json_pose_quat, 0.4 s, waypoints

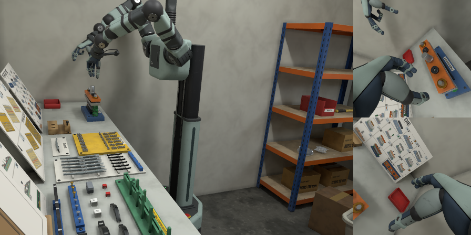R 495 -197 297, 0 0 -100, 99 10 0, 81, tips 13 -11 103, 20 89 104, 5 90 105, -9 34 56. L 471 56 243, 0 0 -100, -27 96 0, 46, tips 13 -9 104, 20 -68 105, 5 -68 105, -9 -34 56. Base. Camera 734 1626 470, -41 -87 -26, -91 41 8
{"right": {"position": [0.495, -0.197, 0.297], "rotation": [0.002, 0.670, 0.742, 0.000], "gripper": 0.081, "thumb": [0.013, -0.011, 0.103], "index": [0.020, 0.089, 0.104], "middle": [0.005, 0.090, 0.105], "ring": [-0.009, 0.034, 0.056]}, "left": {"position": [0.471, 0.056, 0.243], "rotation": [0.002, -0.135, 0.991, 0.000], "gripper": 0.046, "thumb": [0.013, -0.009, 0.104], "index": [0.020, -0.068, 0.105], "middle": [0.005, -0.068, 0.105], "ring": [-0.009, -0.034, 0.056]}, "base": [0.000, 0.000, 0.000]}

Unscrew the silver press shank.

{"right": {"position": [0.494, -0.198, 0.298], "thumb": [0.013, -0.010, 0.103], "index": [0.019, 0.089, 0.104], "middle": [0.006, 0.090, 0.105], "ring": [-0.009, 0.034, 0.055]}, "left": {"position": [0.468, 0.007, 0.220], "rotation": [0.002, 0.208, 0.978, -0.003], "gripper": 0.019, "thumb": [0.013, -0.023, 0.102], "index": [0.019, -0.060, 0.105], "middle": [0.005, -0.060, 0.104], "ring": [-0.009, -0.034, 0.054]}}
